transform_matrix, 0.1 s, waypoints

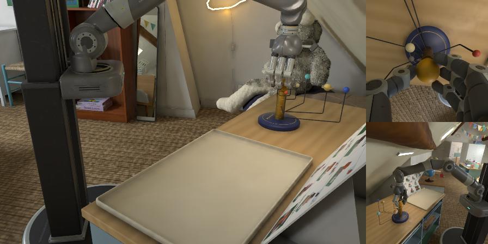R 762 -85 888, 0 0 -100, -67 -74 0, 41, tips 0 -31 176, 30 19 176, 0 33 178, -30 21 176. Base. Camera 237 -1188 1207, 12 92 -38, 99 -13 0
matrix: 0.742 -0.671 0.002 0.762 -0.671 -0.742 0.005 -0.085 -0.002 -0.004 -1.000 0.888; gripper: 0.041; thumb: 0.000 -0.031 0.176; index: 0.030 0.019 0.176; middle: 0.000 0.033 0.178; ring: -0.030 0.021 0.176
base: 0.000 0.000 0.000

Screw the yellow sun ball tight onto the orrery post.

matrix: 0.738 -0.675 0.001 0.760 -0.675 -0.738 0.003 -0.088 -0.001 -0.002 -1.000 0.888; gripper: 0.045; thumb: 0.000 -0.034 0.176; index: 0.030 0.021 0.176; middle: 0.000 0.035 0.178; ring: -0.030 0.023 0.176
